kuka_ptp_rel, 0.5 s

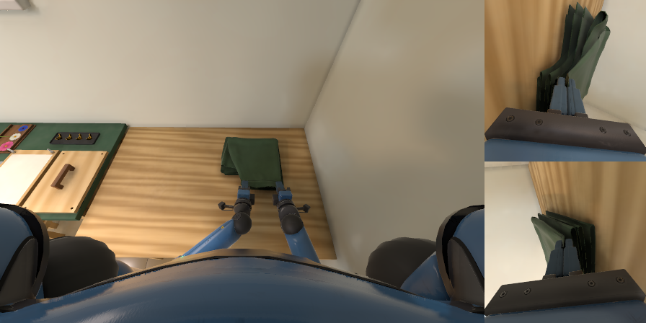R joints -15 -31 119 -26 -28 -61, 434 -170 882, 89 3 -45, -45 -1 -89, 5. L joints -53 -14 109 -53 -56 -26, 437 -12 882, 89 -7 -46, 46 -4 89, 5. Torso joints 695. Base. Head 0 57. Camera 99 0 1607, 54 0 -84, 0 -100 0

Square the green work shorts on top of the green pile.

R: PTP_REL {A1 0.94, A2 0.91, A3 2.07, A4 4.40, A5 -3.11, A6 -4.88}
R: GRIP(2.5)
L: PTP_REL {A1 1.38, A2 0.69, A3 1.98, A4 2.85, A5 -0.87, A6 -3.87}
L: GRIP(2.8)
